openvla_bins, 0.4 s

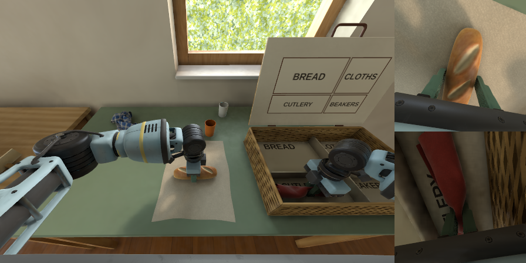R 419 225 494, 0 78 63, 1 63 -78, 10. L -14 170 551, -1 71 71, -1 -71 71, 57. Base. Head 0 45. Camera 530, 0 -71 -70

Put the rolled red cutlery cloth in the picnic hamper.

128 128 128 128 128 128 105 128 130 130 128 128 128 185 128 128 128 128 128
